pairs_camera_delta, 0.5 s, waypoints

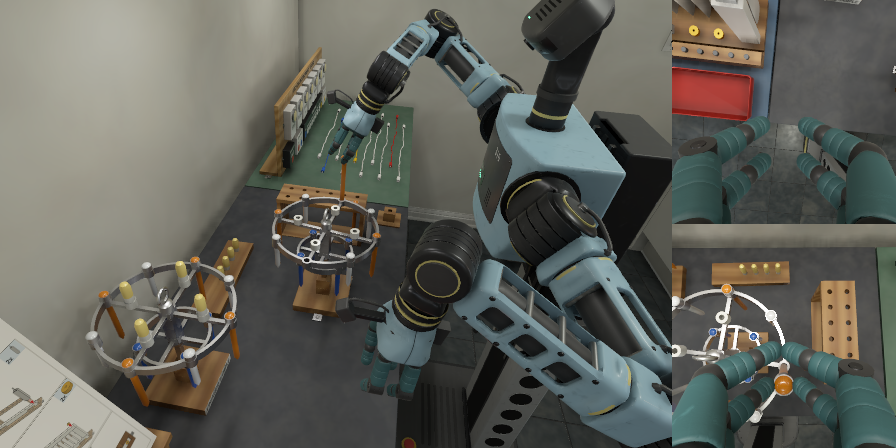R 8 -175 996, -45 65 61, 17 -61 78, 0, tips 19 -9 128, 19 5 127, -19 15 130, -19 -16 131. L 61 203 561, -24 75 62, 7 -62 78, 23, tips 18 19 131, 19 -19 131, -19 -19 131, -19 20 131. Base. Camera 854, 4 -79 -61

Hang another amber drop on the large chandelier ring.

R: position x=-4 y=+74 z=+58 rotation rx=+0.1 ry=+0.1 rz=-0.1 thumb thumb_x=+0 thumb_y=+1 thumb_z=+0 index index_x=+0 index_y=-1 index_z=-1 middle middle_x=+0 middle_y=-11 middle_z=-5 ring ring_x=+0 ring_y=+12 ring_z=-4 | L: position x=+0 y=+0 z=+0 grip=+1 thumb thumb_x=+0 thumb_y=+0 thumb_z=+0 index index_x=+0 index_y=+0 index_z=+0 middle middle_x=+0 middle_y=+0 middle_z=+0 ring ring_x=+0 ring_y=+0 ring_z=+0 | base forward=+0 left=+0 turn_left=+0.0
